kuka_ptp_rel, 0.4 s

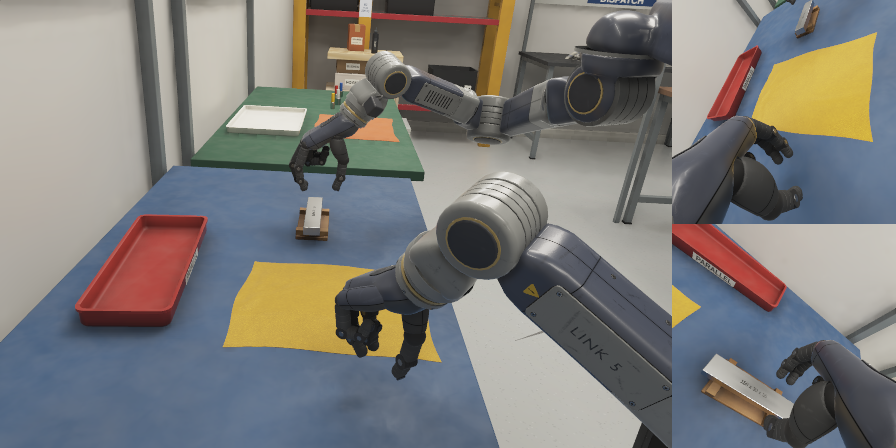R joints 63 69 -73 98 54 -76 27, 542 -294 934, 0 0 -100, 100 3 0, 46, tips 15 16 124, 24 77 125, 6 77 125, -10 40 66, -21 39 60. L joints 65 53 -69 112 70 -83 -15, 438 187 911, 0 -1 -100, -66 75 0, 35, tips 15 -22 124, 24 -72 126, 6 -72 125, -10 -40 66, -21 -39 60. Torso joints 529. Base. Camera 490 661 1279, 2 -91 -41, -100 -4 5

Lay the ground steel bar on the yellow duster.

R: PTP_REL {A1 -2.67, A2 -4.59, A3 -3.81, A4 -1.46, A5 -6.35, A6 3.41, A7 2.45}
R: GRIP(46.0)
